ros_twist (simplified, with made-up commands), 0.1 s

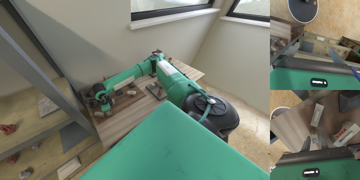R 472 -118 909, 0 0 -100, 95 -32 0, 32. L 316 280 1222, 0 0 -100, 0 100 0, 110. Base. Head -41 48. Camera 114 -51 1480, 50 -44 -75, -66 -75 0

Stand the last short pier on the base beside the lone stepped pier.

right_twist: {linear: {x: -0.003, y: 0.003, z: -0.033}, angular: {x: 0.00, y: 0.00, z: 0.00}}
right_gripper: {position: 0.032}
left_twist: {linear: {x: 0.000, y: 0.000, z: 0.000}, angular: {x: 0.00, y: 0.00, z: 0.00}}
left_gripper: {position: 0.110}
cmd_vel: {linear: {x: 0.000, y: 0.000}, angular: {z: 0.00}}
head: {pan: 0.00, tilt: 0.00}
